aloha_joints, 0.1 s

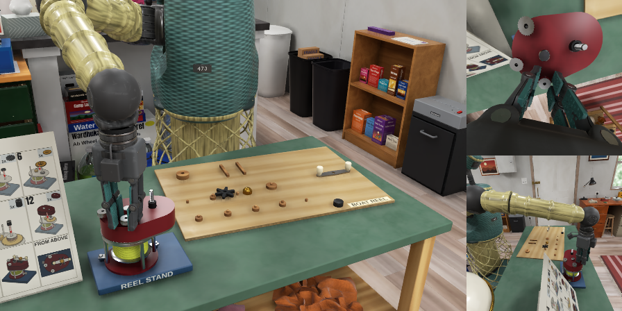R joints 108 14 53 52 -56 -77 -141, 994 -120 155, 0 0 -100, 18 98 0, 24. Torso joints 551. Camera 1755 49 631, -91 3 -42, 3 100 2
[1.883, 0.243, 0.923, 0.912, -0.972, -1.341, -2.467, 0.22, 0.551]

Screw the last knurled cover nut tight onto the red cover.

[1.883, 0.243, 0.922, 0.913, -0.972, -1.341, -2.465, 0.07, 0.551]
